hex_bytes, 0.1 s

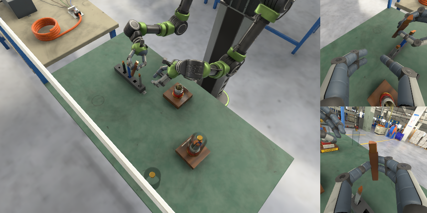R -112 814 720, -17 19 -97, -93 -36 9, 9, tips 0 -13 144, 12 13 146, -12 14 146. L -3 797 628, -76 64 -3, 4 10 99, 28, tips 0 24 145, 12 -22 147, -12 -22 146. Base. Camera 1039, 2 86 51, 100 -3 0

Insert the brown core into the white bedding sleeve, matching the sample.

7C28198F08BA81F7D9FFF80080080080080080080080080088177B89479A85E89EC5E800800800800800800800800800800800800
